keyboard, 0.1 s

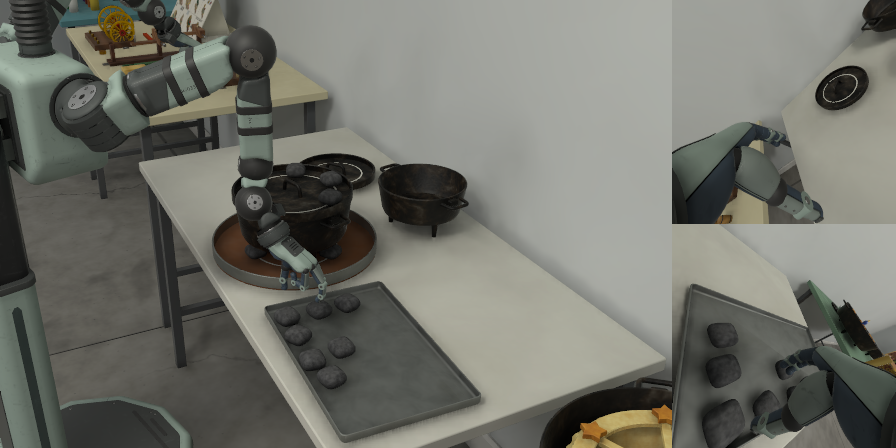R -66 839 1328, 0 100 0, 88 0 -48, 68, tips 12 -1 104, 20 79 105, 6 80 105, -8 34 55. L -383 624 2080, 0 100 1, -77 1 -64, 81, tips 12 10 103, 20 -88 105, 5 -90 106, -9 -34 55. Base. Camera 1675, 0 46 89, 100 0 0

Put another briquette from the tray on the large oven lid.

R> a2 f9 s11 e3 x1
